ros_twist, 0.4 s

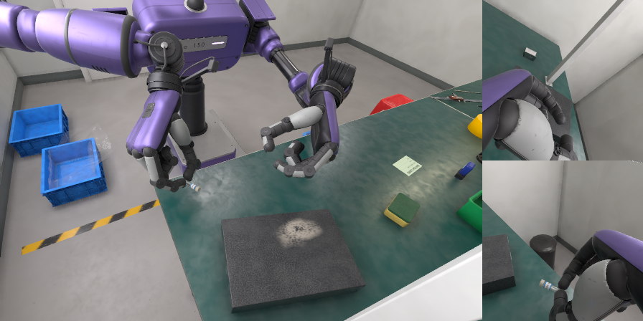R 907 -326 82, 41 23 -88, 50 -86 1, 0, tips 30 67 195, 32 96 197, 11 79 110, -18 76 97, -39 74 88. L 1003 -136 187, -9 -94 -33, -97 1 24, 11, tips 30 -56 196, 32 -109 198, 9 -76 130, -17 -70 116, -37 -68 105. Camera 1315 -426 590, -59 39 -71, 47 88 9

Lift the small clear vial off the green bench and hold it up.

right_twist: {linear: {x: 0.060, y: 0.023, z: 0.050}, angular: {x: 0.07, y: -0.18, z: 0.69}}
right_gripper: {position: 0.000}
right_thumb: {thumb_x: 0.002, thumb_y: 0.005, thumb_z: -0.001}
right_index: {index_x: 0.001, index_y: -0.005, index_z: -0.003}
right_middle: {middle_x: 0.000, middle_y: 0.000, middle_z: 0.000}
right_ring: {ring_x: 0.000, ring_y: 0.000, ring_z: 0.000}
right_little: {little_x: 0.000, little_y: 0.000, little_z: 0.000}
left_twist: {linear: {x: -0.012, y: -0.066, z: -0.019}, angular: {x: 0.00, y: 0.00, z: 0.00}}
left_gripper: {position: 0.011}
left_thumb: {thumb_x: 0.000, thumb_y: 0.000, thumb_z: 0.000}
left_index: {index_x: 0.000, index_y: 0.000, index_z: 0.000}
left_middle: {middle_x: 0.000, middle_y: 0.000, middle_z: 0.000}
left_ring: {ring_x: 0.000, ring_y: 0.000, ring_z: 0.000}
left_little: {little_x: 0.000, little_y: 0.000, little_z: 0.000}
